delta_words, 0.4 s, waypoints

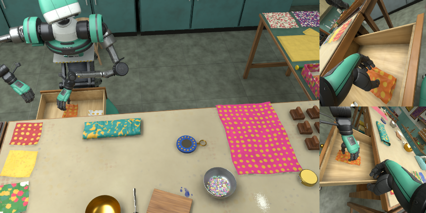R -791 1345 1255, 0 100 0, 92 0 -40, 23, tips 15 28 124, 21 65 125, 4 66 125, -12 66 122, -28 68 109. L -621 1504 1336, 3 100 -2, 60 0 80, 42, tips 15 -18 124, 21 -75 126, 4 -75 125, -13 -76 122, -28 -77 109. Base. Camera 2270, 1 75 66, 100 -1 0

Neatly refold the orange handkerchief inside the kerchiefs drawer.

R left 100 up 27 away 20 cw 24 open 1t500499500i500500500m500500500r500500500l500500500 L right 11 down 11 near 21 tipaway 1 ccw 27 tipleft 2 close 1t500500500i500500500m500500500r500500500l500500500 B500500500
